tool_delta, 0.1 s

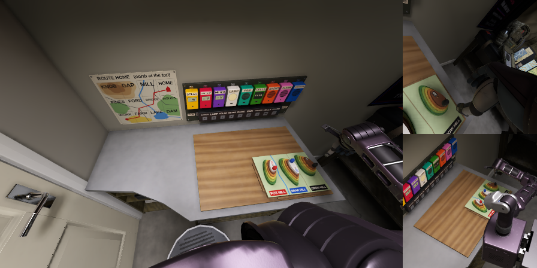R 544 478 304, 0 100 0, 89 0 45, 46, tips 13 10 104, 17 68 105, 4 69 105, -11 69 102, -23 70 92. Base. Head -17 50. Camera 680, 0 77 64, 100 0 0

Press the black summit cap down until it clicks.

done
